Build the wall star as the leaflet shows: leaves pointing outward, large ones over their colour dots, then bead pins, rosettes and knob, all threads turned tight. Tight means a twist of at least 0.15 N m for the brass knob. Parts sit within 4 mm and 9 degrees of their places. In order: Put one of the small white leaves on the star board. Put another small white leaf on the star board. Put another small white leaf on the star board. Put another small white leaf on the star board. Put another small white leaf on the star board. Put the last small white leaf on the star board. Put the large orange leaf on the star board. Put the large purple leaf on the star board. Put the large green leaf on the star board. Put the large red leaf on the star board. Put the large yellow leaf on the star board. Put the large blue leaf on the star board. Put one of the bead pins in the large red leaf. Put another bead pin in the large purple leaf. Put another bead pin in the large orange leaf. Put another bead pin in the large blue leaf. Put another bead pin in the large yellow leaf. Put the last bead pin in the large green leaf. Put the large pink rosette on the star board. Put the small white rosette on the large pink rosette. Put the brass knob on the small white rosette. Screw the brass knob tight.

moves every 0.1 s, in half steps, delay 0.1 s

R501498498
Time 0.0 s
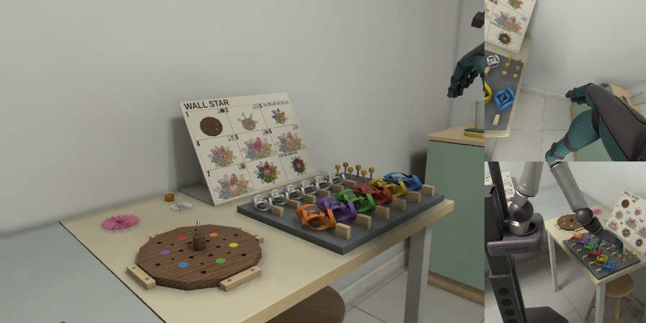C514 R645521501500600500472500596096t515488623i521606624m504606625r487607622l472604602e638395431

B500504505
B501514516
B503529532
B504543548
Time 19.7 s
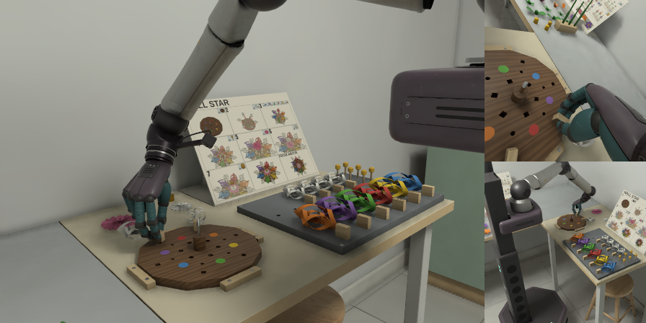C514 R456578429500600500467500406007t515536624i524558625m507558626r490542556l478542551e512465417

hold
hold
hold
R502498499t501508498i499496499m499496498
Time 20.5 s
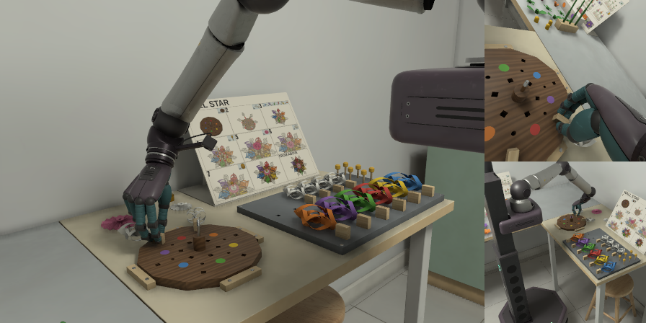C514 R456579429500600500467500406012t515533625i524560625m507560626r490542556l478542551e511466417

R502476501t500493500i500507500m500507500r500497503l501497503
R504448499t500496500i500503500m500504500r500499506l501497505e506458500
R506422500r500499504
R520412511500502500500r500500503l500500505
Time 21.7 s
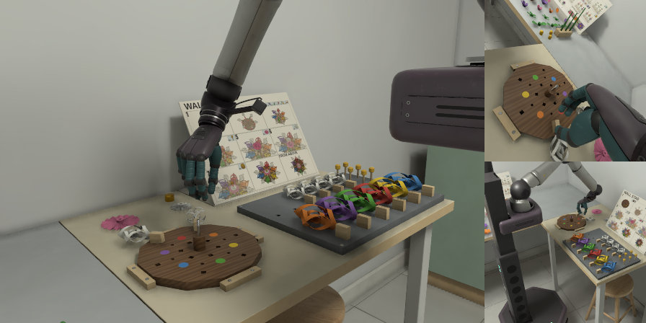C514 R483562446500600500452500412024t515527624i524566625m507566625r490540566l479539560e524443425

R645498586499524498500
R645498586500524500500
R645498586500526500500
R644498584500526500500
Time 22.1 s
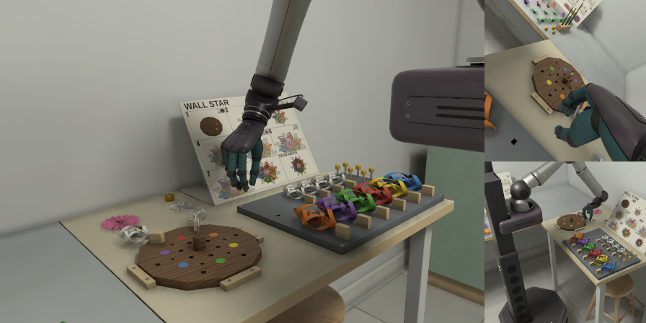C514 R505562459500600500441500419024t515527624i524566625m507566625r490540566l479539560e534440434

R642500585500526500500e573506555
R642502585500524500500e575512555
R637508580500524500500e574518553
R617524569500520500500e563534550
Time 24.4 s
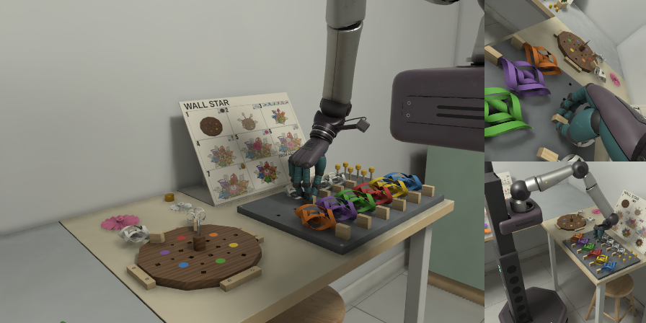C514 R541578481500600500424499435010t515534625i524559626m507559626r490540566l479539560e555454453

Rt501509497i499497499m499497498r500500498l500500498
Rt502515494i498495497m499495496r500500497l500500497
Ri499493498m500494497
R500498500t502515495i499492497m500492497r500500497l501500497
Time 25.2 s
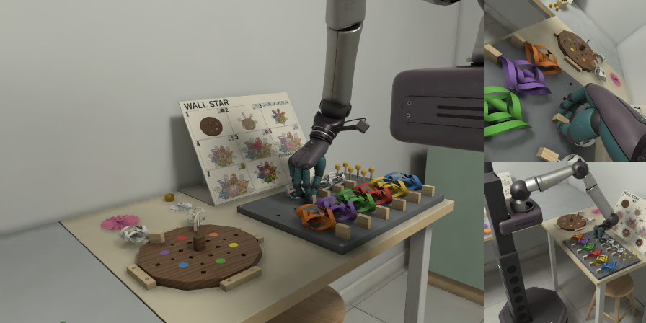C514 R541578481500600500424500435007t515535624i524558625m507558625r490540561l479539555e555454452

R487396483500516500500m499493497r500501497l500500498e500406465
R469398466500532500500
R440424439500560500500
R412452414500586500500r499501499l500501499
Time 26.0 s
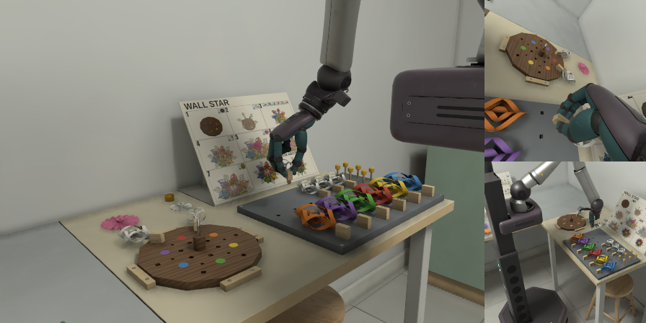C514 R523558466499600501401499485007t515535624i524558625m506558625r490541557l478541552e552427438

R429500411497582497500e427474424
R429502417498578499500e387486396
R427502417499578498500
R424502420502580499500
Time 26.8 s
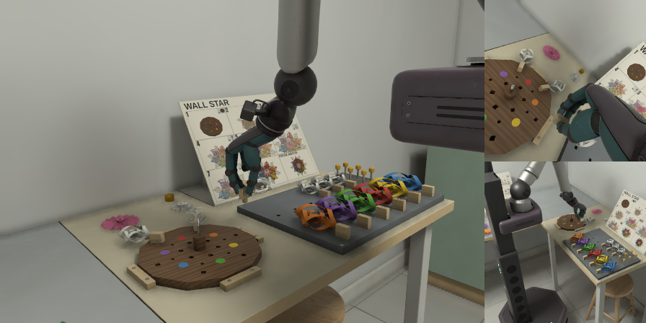C514 R499561440500600499426501567007t514536624i524558625m506558625r490542556l478542551e525423406

R488574489
R497556497
R500532500
hold
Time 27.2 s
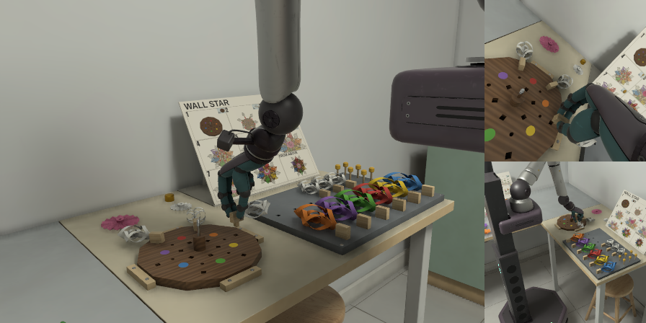C514 R496572437500600499435500576007t514536624i524558625m506558625r490542556l478542551e514435399

hold
hold
hold
hold
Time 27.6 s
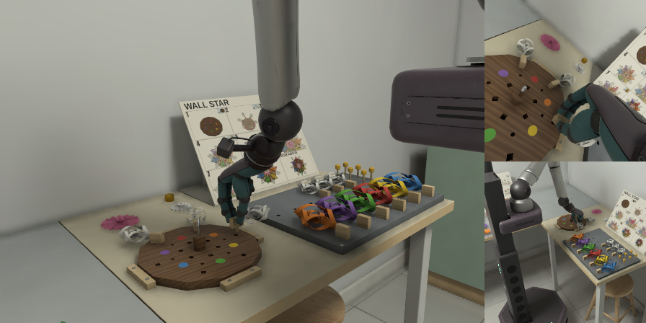C514 R495574437500600500435500576007t514536624i524558625m506558625r490542556l478542551e513437399

R500498500
hold
R501500502
R502504501
R502508501
R502514499
R502518499
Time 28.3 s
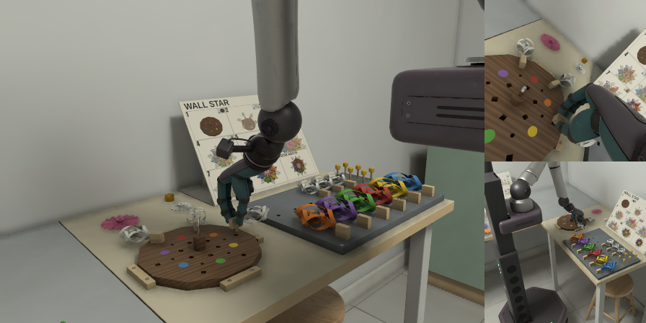C514 R495575437500600500435500576007t514536624i524558625m506558625r490542556l478542551e512438399

R502520499
R502520499
R502514499
R502508499
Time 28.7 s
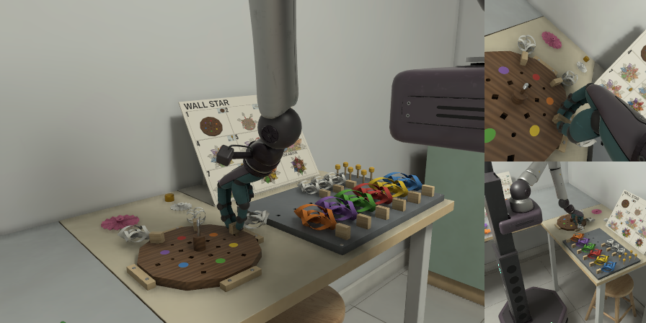C514 R495578437500600500435500576007t514536624i524558625m506558625r490542556l478542551e511440400

hold
hold
hold
Rt501507498i499496499m500496498
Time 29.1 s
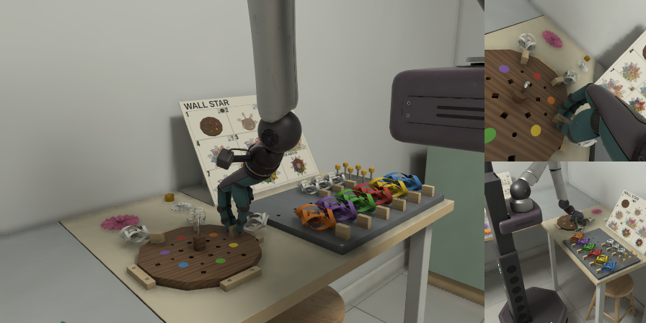C514 R495579437500600500435500576007t514536624i524558625m506558625r490542556l478542551e511441400

Rt501500500i500499500m500499500
Rt500498500i500502500m500502500
R502498499t500496500i500504500m500505500
R502490499t500493500i500509500m500509500r500499502l500499501
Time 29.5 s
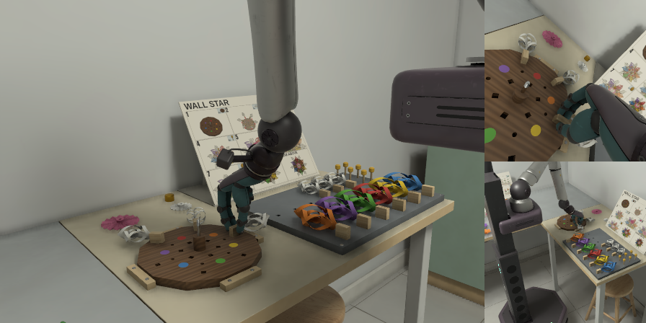C514 R495579437500600500435500576011t514533625i524559625m506559625r490542556l478542551e511441400

R502474499i500507500r500497503l500499504
R504444501t501496500m500504500r500499506l500499503
R507418504500496500500t501499500l501499505
R522412518500484500500r500500503l501499504
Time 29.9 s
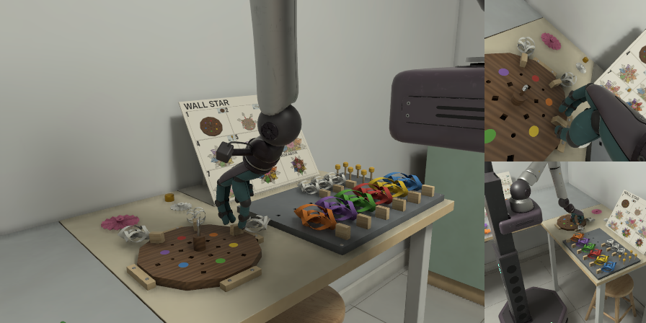C514 R495574437500600500435500576025t515527625i524566625m506567625r490540561l478540554e512438399

R540422536500470500500r500500502l501499504
R564448560500452500500r500500502
R584470579500436500500r500500502e618468650
R596486590500426500500r500500502l500500501e634488660
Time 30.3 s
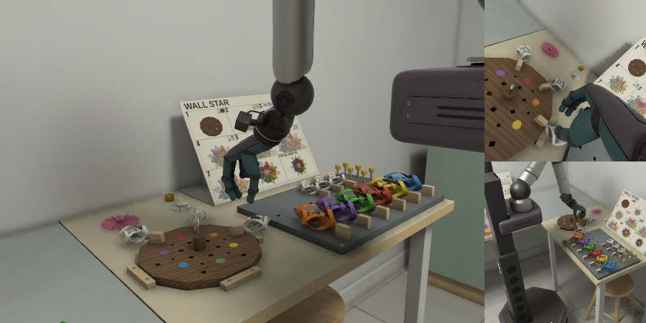C514 R501563443500600500424500564025t515527625i524566625m506567625r490540564l479539559e523426407

R601494593499422502500r500500502e639500650
R603496592499420502500e628510627
R608498597501418502500e591526596
R616500601500414500500e562540575
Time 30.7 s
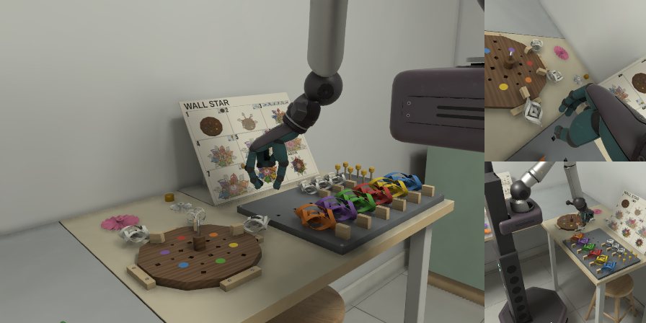C514 R515562457499600501404499529025t515527625i524566625m506567625r490540566l479539560e542425429

R624502607499408498500
R629502610497404497500
R633504610497402497500
R631506609499404496500
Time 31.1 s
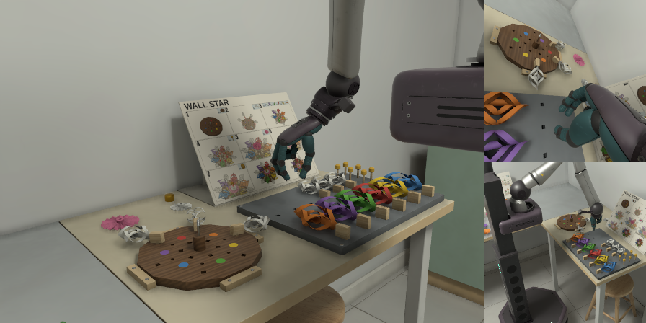C514 R532562474498600501402499481025t515527625i524566625m506567625r490540566l479539560e551432441

R615522593499416496500
R591538575499432496500
R561546549499456498500
R533540526499476498500
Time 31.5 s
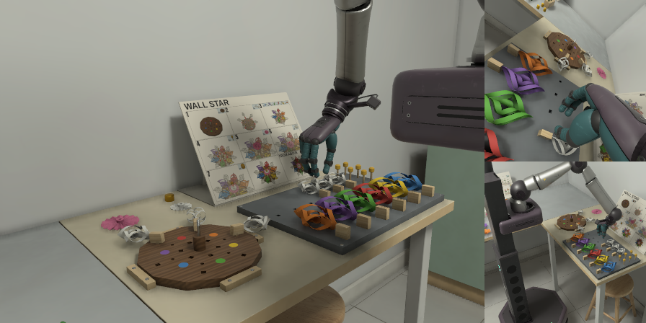C514 R550566489500600500421500439025t515527625i524566625m506567625r490540566l479539560e557450452

R516526510
R505512503500496500500
hold
hold
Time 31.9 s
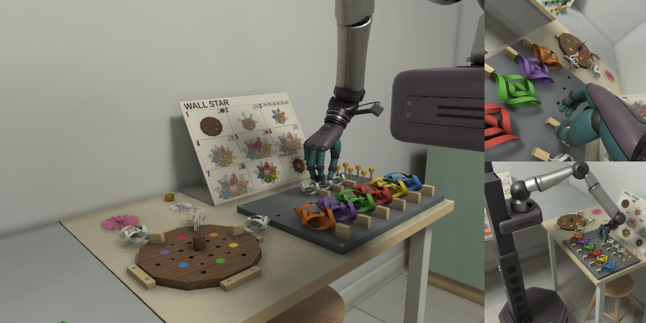C514 R552570491500600499424500435025t515527625i524566625m506567625r490540566l479539560e558454454

hold
R499502498
R499508498
R499520498
R501530498t500506500i500495500m500495500
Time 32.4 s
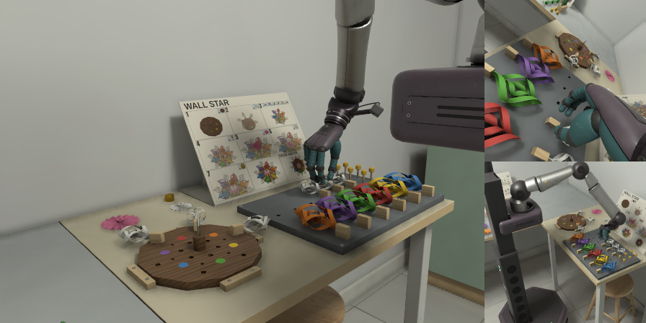C514 R552570491500600500424500435025t515527625i524566625m506567625r490540566l479539560e558454454

R501540498
R501542498i500495500m500495500
R501534498t500505500i500495500m500495500
R501522498t500505500i500495500m500495500
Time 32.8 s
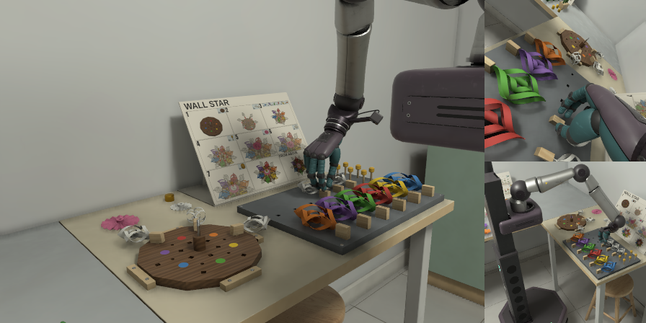C514 R552576491500600499424500435015t515532625i524562625m506562625r490540566l479539560e558459455

Rt500505500i500495500m500495500
R499504498t500502499i500499499m500499499
R499502498t501508497i499497498m500497498r500500499l500500499
Rt501513495i499495498m500495497r500500497l501500497
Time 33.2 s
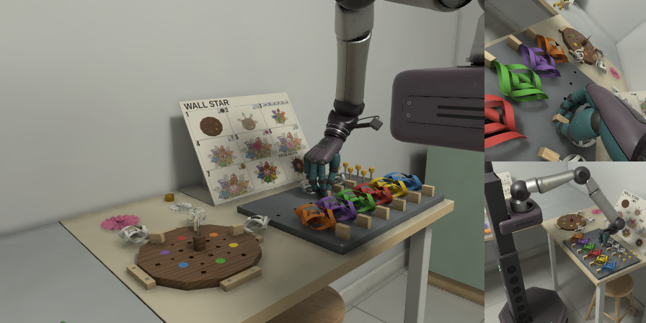C514 R552578491500600499424500435009t515534625i524558626m506558626r490540566l479539560e559461455

Rt501515495i499493498m500493497
R499498498r500500497
R501490498r500500497l501500497
R501478498
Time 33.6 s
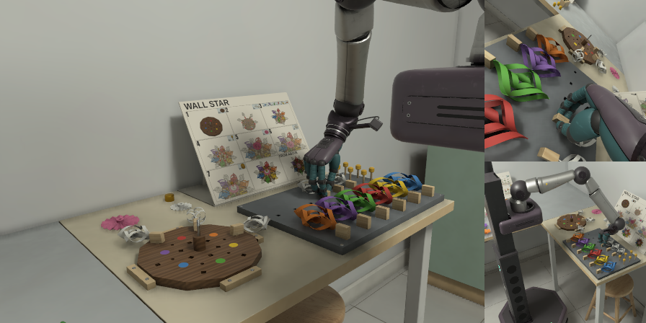C514 R552579491500600500424500435007t515536624i524558625m507558625r490540563l479539557e559461455

R501448498r500500497
R499420496502498499500r500500497l500500498
R488400487502494499500e488418474
R472398471500486500500
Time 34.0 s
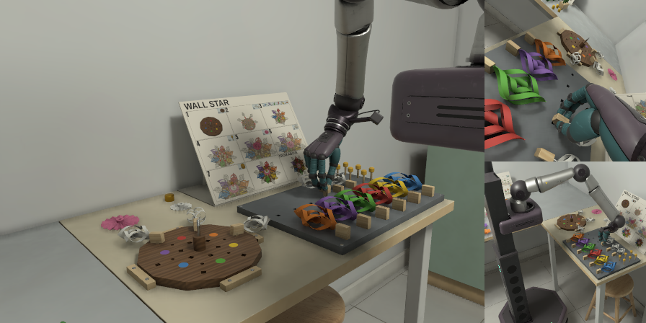C514 R552571491500600500424500435007t515536624i524558625m507558625r490540559l479539554e557453453

R444420446500472500500t502514495r500501498l500501498
R418448422500458500500
R395474402500448500500
R384488393498444501500r499501499l500501499
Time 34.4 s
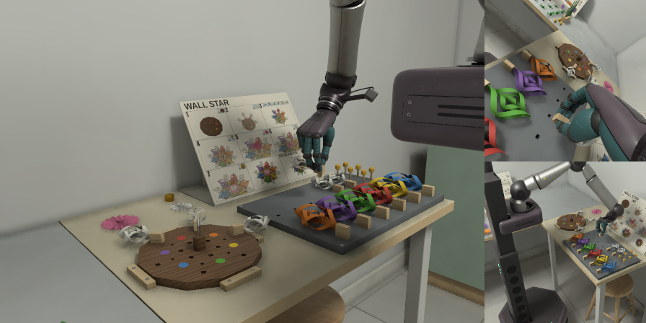C514 R543559483500600501435500424007t516536624i524558625m507558625r491540557l479540552e549442446

R381494387498440501500
R380498384498440499500e417486433
R380498384499438498500r500502500l500501500e421488430
R380498384500440500500
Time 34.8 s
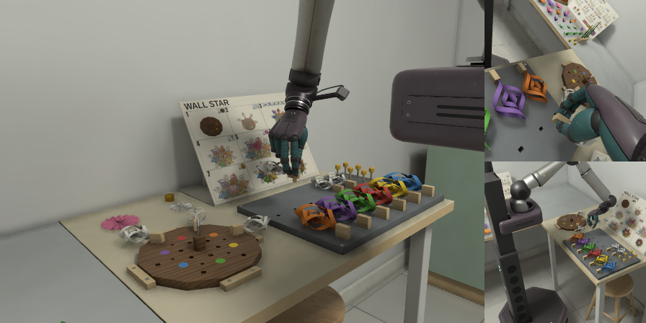C514 R527558468500600500458500409007t516536624i524558625m507558625r490541556l478541551e539440438

R380498384500438500500
R380500384500440500500
R378500384500440500500
R380500386500440500500
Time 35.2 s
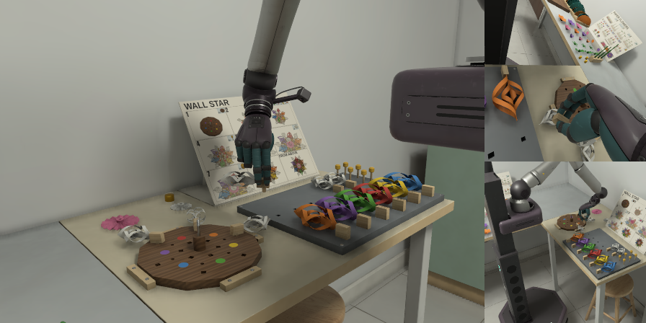C514 R508558451500600500489500401007t516536624i524558625m507558625r490543556l478542551e527439427

R380498386498440501500
R380498386498438501500
R380498386500438500500e434542405
R380500386500440500500e433554395
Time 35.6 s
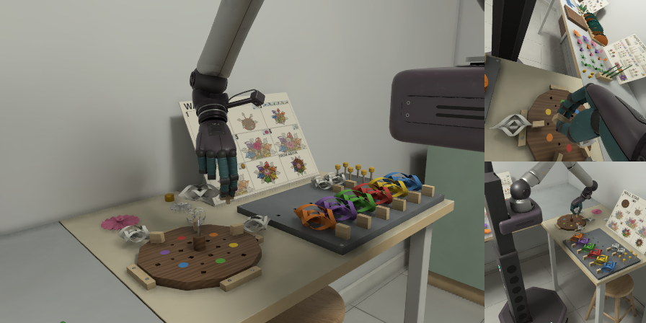C514 R489558433500600500521500402007t516536624i524558625m507558625r490543556l478542551e517442414

R383500387501440502500e436564392
R388506392501444502500e444574404
R408526409501452502500e453588418
R431548429500464500500e465596439
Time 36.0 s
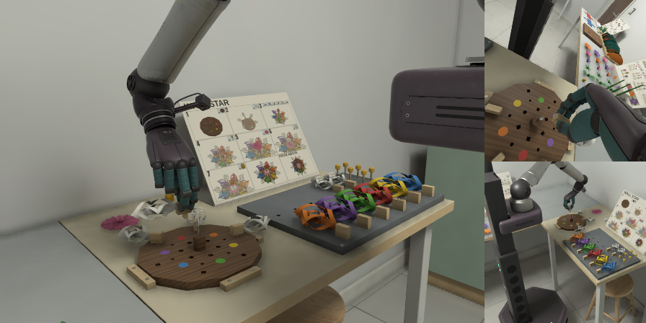C514 R470559416500600500551500414007t516536624i524558625m507558625r490543556l478542551e507451398

R458570456500476500500
R479578477
R493568490
R501548498
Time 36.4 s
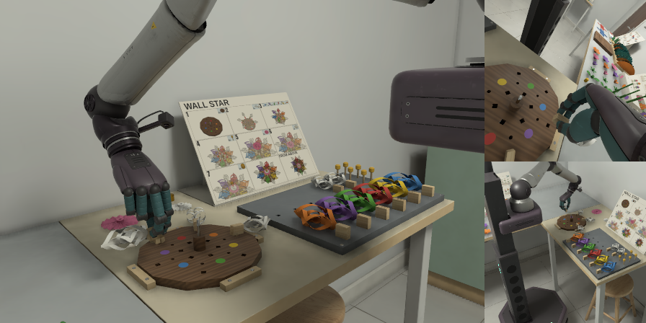C514 R461567407501600500565500424007t516536624i524558625m507558625r490543556l478542551e502465391

R502526499
hold
hold
hold
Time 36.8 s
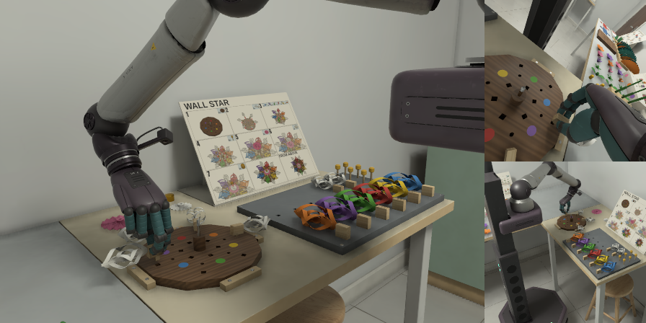C514 R461574407501600500565500424007t516536624i524558625m507558625r490543556l478542551e502470391

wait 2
R504498501498500501500
R504498501498500499500
hold
R504502499
